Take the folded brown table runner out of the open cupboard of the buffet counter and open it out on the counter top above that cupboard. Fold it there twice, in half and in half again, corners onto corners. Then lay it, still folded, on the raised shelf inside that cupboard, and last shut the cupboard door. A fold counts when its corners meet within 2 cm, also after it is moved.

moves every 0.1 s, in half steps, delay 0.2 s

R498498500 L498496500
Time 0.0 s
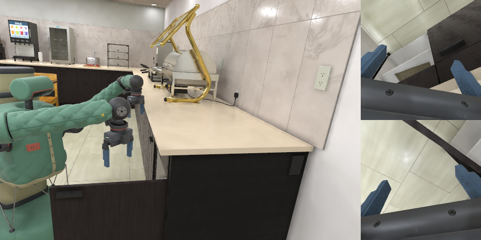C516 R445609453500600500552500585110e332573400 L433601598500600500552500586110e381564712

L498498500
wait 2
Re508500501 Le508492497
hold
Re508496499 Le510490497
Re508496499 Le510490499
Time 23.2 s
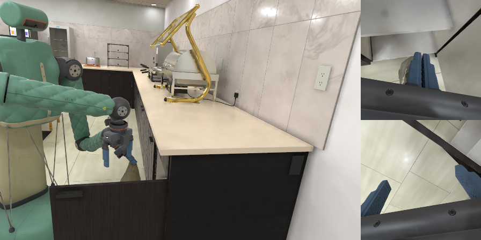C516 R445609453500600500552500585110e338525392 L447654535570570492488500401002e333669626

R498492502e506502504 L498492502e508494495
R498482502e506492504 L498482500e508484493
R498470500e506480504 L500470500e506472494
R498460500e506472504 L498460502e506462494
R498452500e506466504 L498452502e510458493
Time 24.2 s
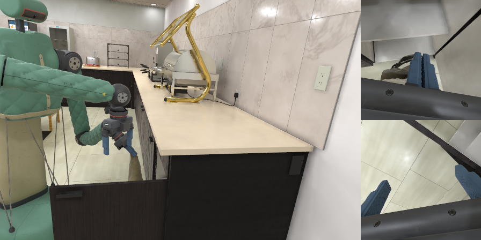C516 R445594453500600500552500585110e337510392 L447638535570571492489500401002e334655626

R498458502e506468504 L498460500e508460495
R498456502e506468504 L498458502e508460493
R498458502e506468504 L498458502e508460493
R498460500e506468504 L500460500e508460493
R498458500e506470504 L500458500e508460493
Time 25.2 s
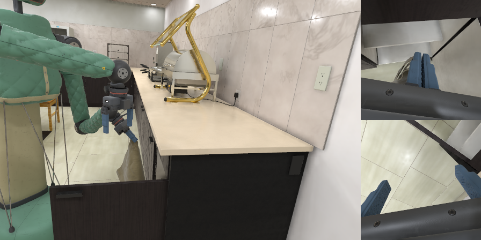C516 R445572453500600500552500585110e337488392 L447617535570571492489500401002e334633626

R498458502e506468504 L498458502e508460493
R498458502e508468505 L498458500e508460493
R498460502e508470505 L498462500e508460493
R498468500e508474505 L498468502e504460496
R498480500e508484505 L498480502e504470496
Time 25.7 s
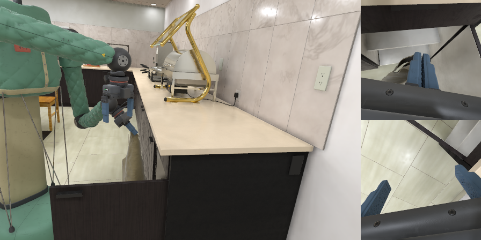C516 R445563453500600500552500585110e337478392 L447607535570570492489500401002e333622626

R498490502 Le506486494
hold
hold
hold
hold
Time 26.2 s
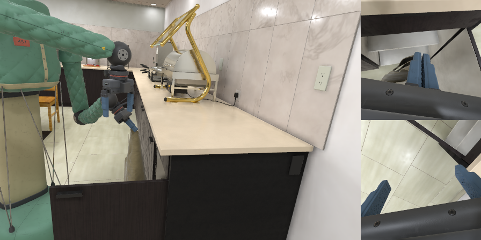C516 R445560453500600500552500585110e338475392 L447605535570571492489500401002e332619626

hold
L498496500e540492521
Le570482549
Le583476558
L500496502500502502500e580474554
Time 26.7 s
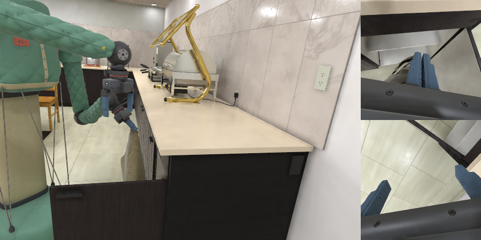C516 R445559453500600500552500585110e338475392 L447604535571570492489500401002e339617632

Le582470552
L498496500e582466548
Le580464544
Le579462540
Le577460536
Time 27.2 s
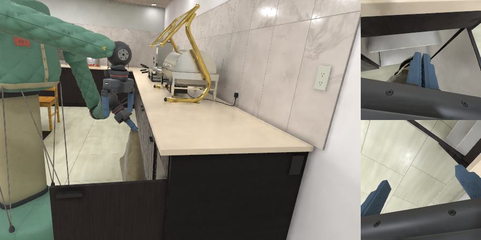C516 R445559453500600500552500585110e338475392 L447604535570571492488500401002e359608648

Le579458532
Le576456528
Le574456524
Le574452522
Le572452519
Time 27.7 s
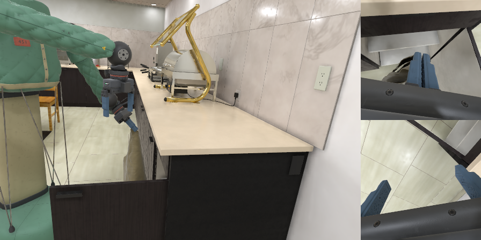C516 R445559453500600500552500585110e338475392 L447604535570571492488500401002e378597658

Le567450513
Le565452509
Le563450507
Le563450505
Le560448503
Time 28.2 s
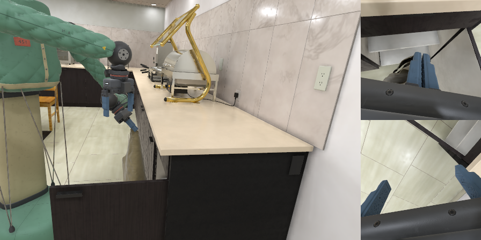C516 R445559453500600500552500585110e338475392 L447604536570571492488500401002e395583664

Le556452500
Le554452498
Le552450496
Le552450492
Le537464491
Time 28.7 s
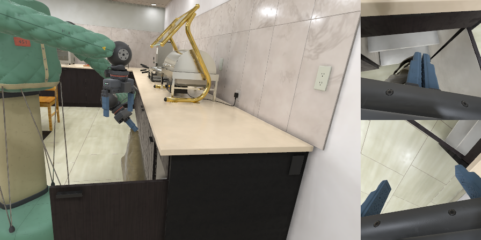C516 R445559453500600500552500585110e337475392 L447604536570571492488500401002e410569666

hold
hold
hold
R499494508504504498500 L500480502
R504492520508510497500 L504460504500502498500
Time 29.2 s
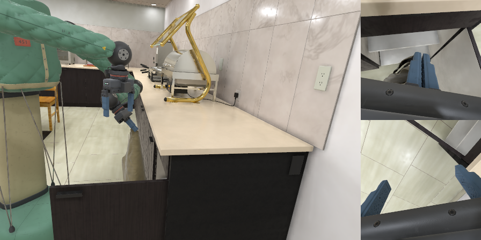C516 R445559453500600500552500585110e337475392 L447604536570571492488500401002e415564666

R509488535514518497500 L509432507500504498500
R514484551522526496500 L513408509500506496500
R517480563526532496500e515530509 L519386513498508496500
R520476573530536494500e517528511 L519368515498510496500
R522474579532538494500e515532509 L523360518498510496500e517464509
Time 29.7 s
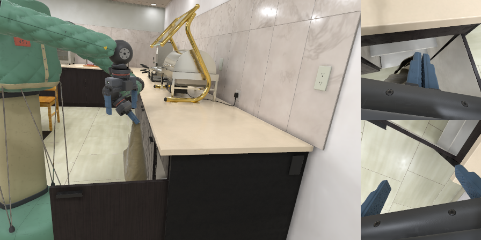C516 R449556464504599515567486573110e338479393 L450585538571569488484500401002e419555670

R522474575534538495500e513536509 L523366518500510494500e528434520
R526472574536538497500e517538511 L528366520500510494500
R528470574538538499500 L538362523498510494500
R527474570538536503500 L540374527498512496500
R531468568540536505491 L544372531498512494500
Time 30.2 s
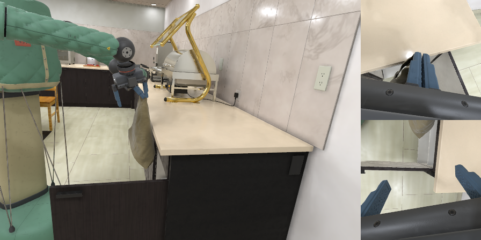C516 R455550483516591539586468541110e341486394 L457552543572566481476499403002e426536677

R531468570543536507500e519552519 L547370533498510494500
R531468570545536509479e524550522 L551374534500510494500
R533468564545532511500e524552524 L555382536500512494500
R537470559547530514487 L561384539498512494500
R538464555547528516500 L565388543498510494500
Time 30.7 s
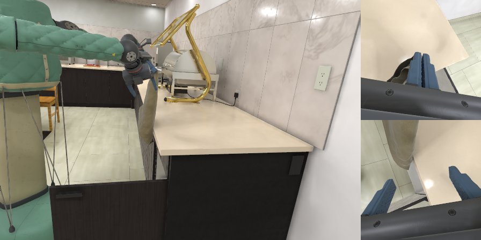C516 R465543502527572563594467496088e344497398 L471519552573563473466499406002e425515689

R538466555550528518500 L568392547498510494500
R536468547545524517500 L564402543498510494500
R529472540539520513500 L553418536500510494500
R518478529529514510500 L536440525500506494500
R511484515518510505500e514528521 L521460514500504496500
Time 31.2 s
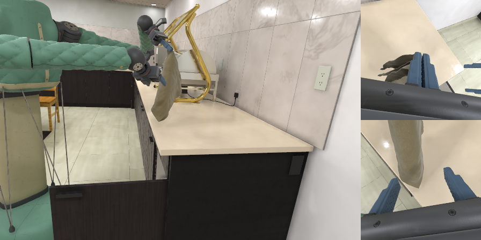C516 R476534518537544582592494462075e349511404 L491489564573559464456500410002e421502698

L508478505
R498494502502502500500
hold
hold
hold
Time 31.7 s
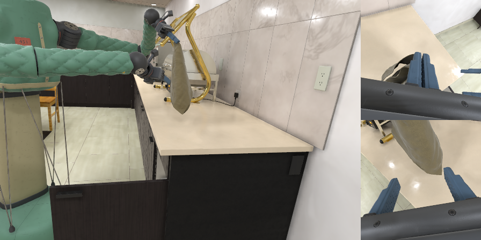C516 R478533520539538584591500457075e349513405 L494484567573557463455500411002e420500699

hold
R496494498 L494496498
R494494496 L492496497
R494494498
hold
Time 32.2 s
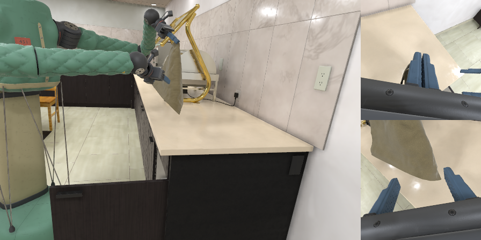C516 R478533520539538584591500457075e349513405 L494485566573558463454500411002e420500699

R496496500
hold
hold
L496494498
hold
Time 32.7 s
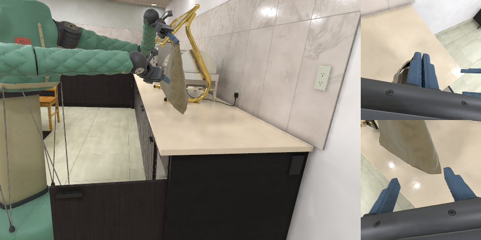C516 R478532520539538584591500457075e349513405 L494485566573558463454500411002e420500699

L496496498
hold
hold
hold
hold
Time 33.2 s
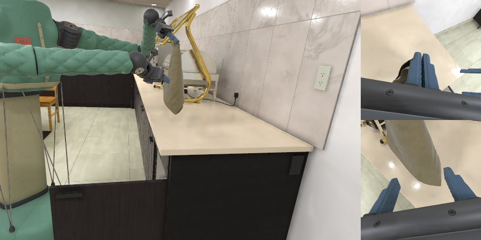C516 R478532520539538584591500457075e349513405 L494485566573558463454500411002e420500698

hold
hold
hold
hold
hold
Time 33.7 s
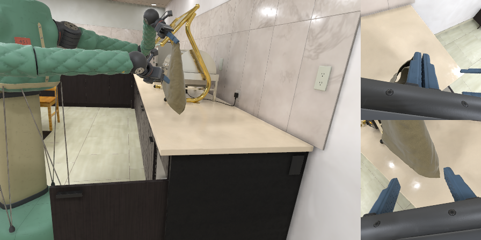C516 R478532520539538584591500458075e349513405 L494485566573558463454500411002e420500698

hold
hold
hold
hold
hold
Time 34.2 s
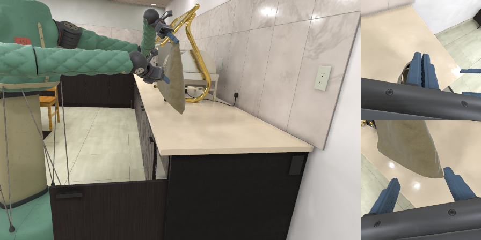C516 R478532520539538584591500458075e349513405 L494485566573558463454500411002e420500698

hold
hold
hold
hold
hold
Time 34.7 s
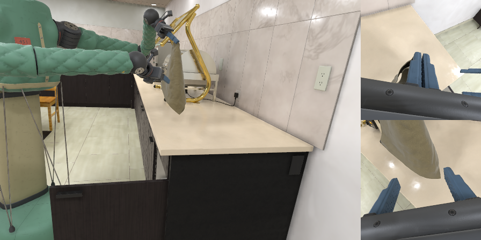C516 R478532520539538584591500457075e349513405 L494485566573558463454500411002e420500698

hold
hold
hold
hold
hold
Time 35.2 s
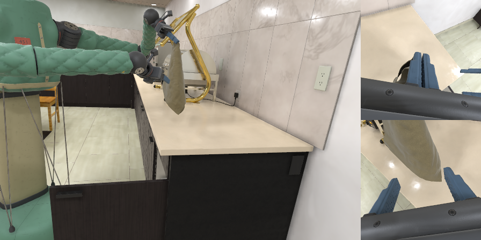C516 R478532520539538584591500457075e349513405 L494485566573558463454500411002e420500698

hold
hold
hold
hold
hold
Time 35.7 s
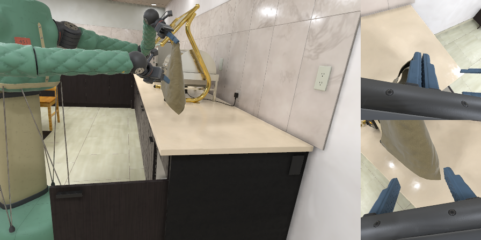C516 R478532520539538584591500458075e349513405 L494485566573558463454500411002e420500698

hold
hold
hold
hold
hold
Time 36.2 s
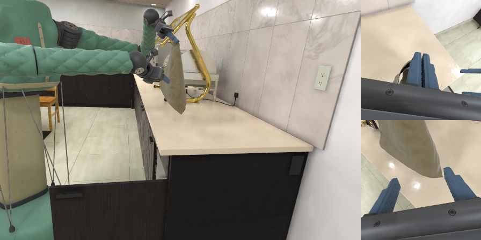C516 R478532520539538584591500457075e349513405 L494485566573558463454500411002e420500698

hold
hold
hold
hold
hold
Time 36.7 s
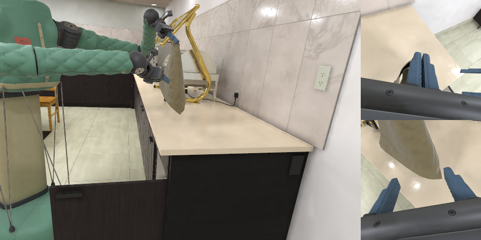C516 R478532520539538584591500457075e349513405 L494485566573558463454500411002e420500698

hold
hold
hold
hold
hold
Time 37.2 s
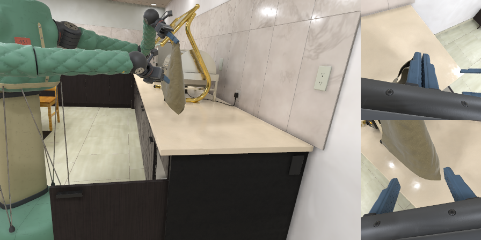C516 R478532520539538584591500458075e349513405 L494485566573558463454500411002e420500698

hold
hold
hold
R492496503495498492500 L500496502500498500500
R489498509489496485496 L502496506500494500500
R481500515480496473500 L507496510500488500500
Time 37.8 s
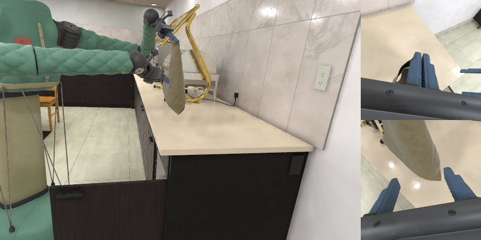C516 R477532520540539583591496458075e349513405 L494485567573558464456500410002e421500698

R476502522469494462495 L511498513500484502500
R470500528462492455500e510450497 L515498517500480502500
R468500533458490449500e514430499 L518498521500476502500
R471500534456488449500e521416506 L518498521502476502500
R473502534456488455500e527414518 L517498519502478500500
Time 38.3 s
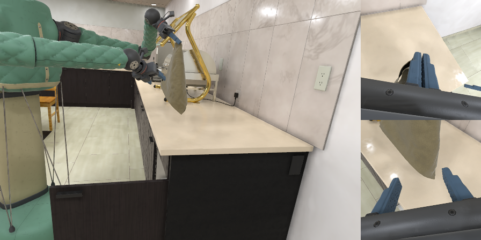C516 R472534527550545574584454471070e349499402 L498485571577559475470499405002e423502695

R475502536457490459500e530442520 L515498519500480500500e518518473
R475502540457490461500e524508522 L513498519500480500500e520522470
R475504544455488461500e524540524 L515498517502478500500
R480498548449486460500 L517494517502476498500
R478502554445484460500 L517498519500476498500
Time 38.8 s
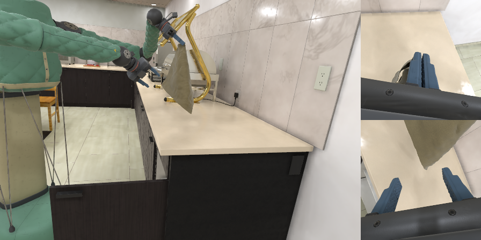C516 R466535537562551560560420506070e354491406 L504485576580560492489500401002e427505690

R479500564441482460500e552466554 L518496523500476498500
R479500568439482463500e559448568 L518496525500474498500e518512473
R481502570437484467500e564432581 L516498523500476498500
R483500571437484469500e568422597 L516498521502476496500
R486502577436482473500e569412615 L513500517502478496500
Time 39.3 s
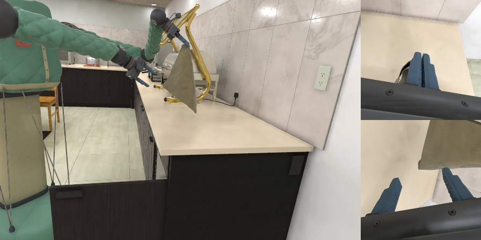C516 R461536554573555541525423559070e367480420 L510486582580559510512500401002e430506685

R488498579436482475500e564402627 L511494513500482496500
R486500585432480479500e560396650 L509496513500484498500
R488500585434482481500e548400659 L507496512502486498500
R490498579441484485500e536414656 L505494508502488496500
R493498567449486488500e525436641 L502494506500490498500
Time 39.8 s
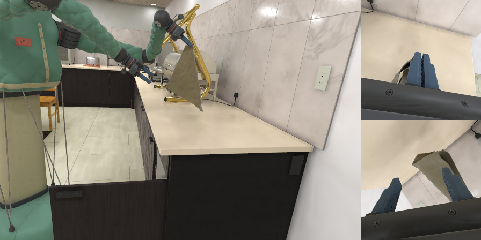C516 R459537577580556520498470595070e382453455 L514486586579557524529500404002e433507681

R493496545463492491500e516466599 L502494504500494498500
R494498527477496494500e514506551
L498496496
R496496500498498500500 L498496496500498500500
hold
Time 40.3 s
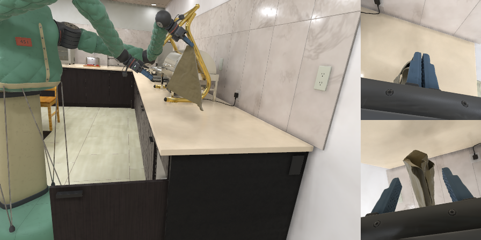C516 R458537588583554509489500599070e386444476 L515486587579555528533500406002e434508679

hold
hold
R496498502
L496494500
R498498500 L496494500
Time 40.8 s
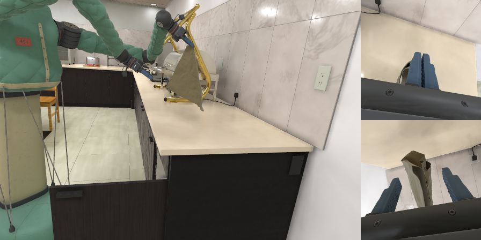C516 R458537589583555510488500599070e386444477 L515486588578556528534500406002e434508680

hold
L496496500
hold
hold
L496496498
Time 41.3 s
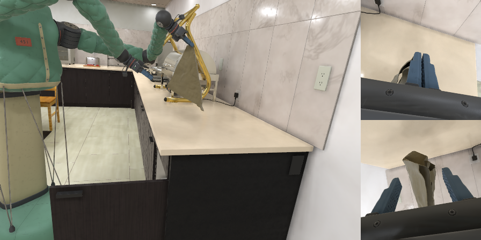C516 R458537589583555510489500599070e386444477 L515486588578556528534500406002e434508680

R496496498 L496496498
hold
hold
hold
hold
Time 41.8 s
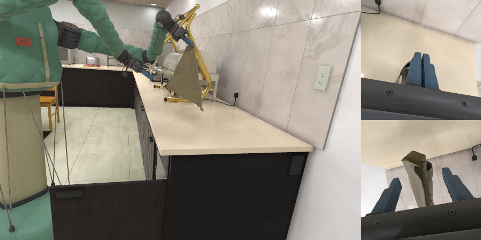C516 R458537589583555510488500599070e386444477 L515486588578556528534500406002e434508680

hold
hold
hold
hold
hold
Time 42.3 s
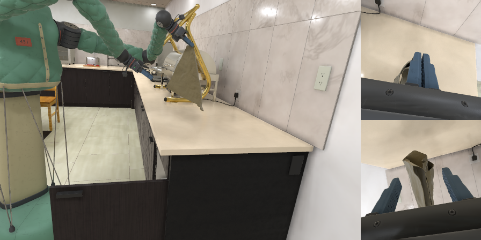C516 R458537589583555510488500599070e386444477 L515486588578556528534500406002e434508680

hold
R510502501500500500504
R526508502500500500508
R542514503e518566497
R550518504500500498500e520580494
R544518501
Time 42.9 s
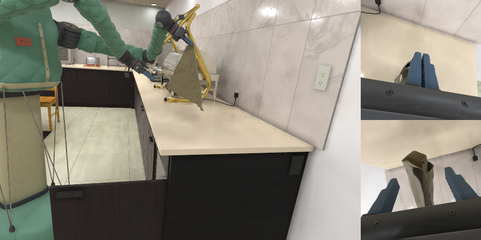C516 R466540589583555509489500599078e388450476 L515486588578556528534500406002e434508680

R532510502
R514500503
hold
R496496498
hold
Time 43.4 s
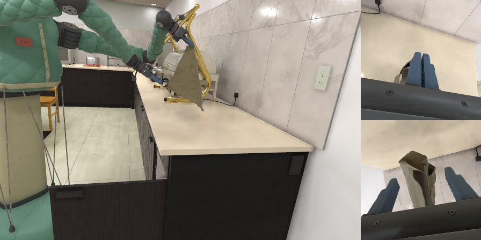C516 R472543590583554510488500599078e389456477 L515486588578556528534500406002e434508680

R498498498
hold
hold
R498496498
hold
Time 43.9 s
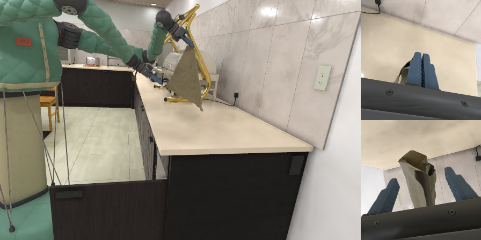C516 R472543590583554510488500599078e389457477 L515486588578556528534500406002e434508680

hold
hold
hold
hold
hold
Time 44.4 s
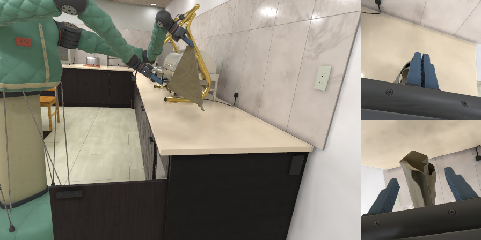C516 R472543590583554510488500599078e389457477 L515486588578556528534500406002e434508680

hold
hold
hold
hold
hold
